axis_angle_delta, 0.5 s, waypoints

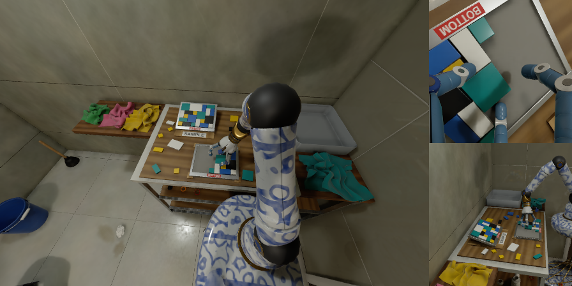R 415 182 54, -14 44 -89, 89 45 9, 69, tips 0 -44 146, 34 20 146, -38 23 146. Base. Head 6 53. Camera 14 159 703, 60 6 -80, 11 -99 0

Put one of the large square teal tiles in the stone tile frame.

position: 0.0 0.0 1.8; gripper: 7.2; thumb: 0.0 0.1 0.0; index: 0.2 0.2 0.0; middle: -0.1 -0.1 0.1
base: 0.0 0.0 0.0
